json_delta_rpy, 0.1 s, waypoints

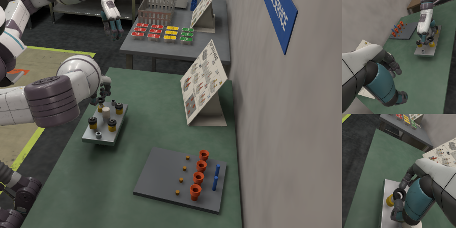R 483 252 124, -2 -2 -100, 35 94 -2, 17, tips 25 32 134, 26 83 135, 9 55 79. L 452 578 303, 0 0 -100, -71 71 0, 50, tips 21 -23 153, 30 -93 155, 6 -94 154. Base. Camera 888 -952 981, -6 81 -59, 99 12 6

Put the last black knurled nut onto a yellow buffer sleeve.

{"right": {"position": {"x": -0.2, "y": -0.4, "z": -7.0}, "rotation": {"roll": 0.2, "pitch": -0.2, "yaw": 0.0}, "grip": 0.01, "thumb": {"thumb_x": 0.8, "thumb_y": 5.9, "thumb_z": -2.0}, "index": {"index_x": 0.8, "index_y": -5.7, "index_z": -1.8}, "middle": {"middle_x": 0.0, "middle_y": 0.0, "middle_z": -0.1}}, "left": {"position": {"x": 0.4, "y": -0.8, "z": 0.5}, "rotation": {"roll": 0.0, "pitch": 0.0, "yaw": 0.5}, "grip": 0.41, "thumb": {"thumb_x": -0.1, "thumb_y": -0.1, "thumb_z": 0.0}, "index": {"index_x": 0.0, "index_y": 0.1, "index_z": 0.1}, "middle": {"middle_x": 0.0, "middle_y": -0.1, "middle_z": 0.0}}, "base": {"forward": 0.1, "left": 0.1, "turn_left": 0.0}}
